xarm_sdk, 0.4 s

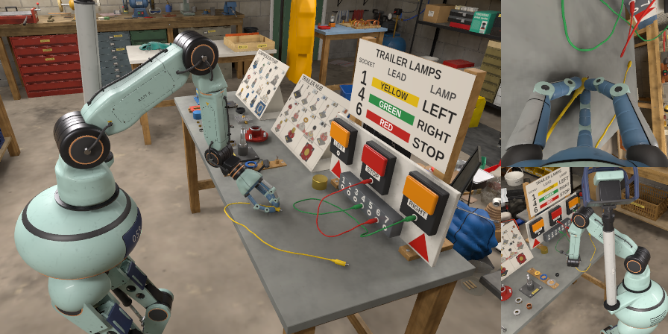R 492 132 841, 74 -38 -56, -16 -90 40, 8, tips 0 -14 146, 7 4 144, -11 8 146. Base. Camera 430 -835 1545, -2 87 -50, 100 2 1
arm.set_servo_cartesian([491.9, 131.8, 840.5, 144.0, -46.6, 17.9])
arm.set_gripper_position(47)
arm.move_thumb(0.0, -13.9, 146.0)
arm.move_index(6.9, 4.0, 144.3)
arm.move_middle(-11.4, 8.0, 146.1)
base.move(0.0, 0.0, 0.0)

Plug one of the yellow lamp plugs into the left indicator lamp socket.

arm.set_servo_cartesian([520.2, 139.4, 865.1, 143.0, -47.0, 28.8])
arm.set_gripper_position(0)
arm.move_thumb(0.0, -11.9, 145.2)
arm.move_index(6.8, 4.0, 144.3)
arm.move_middle(-7.9, 4.2, 144.1)
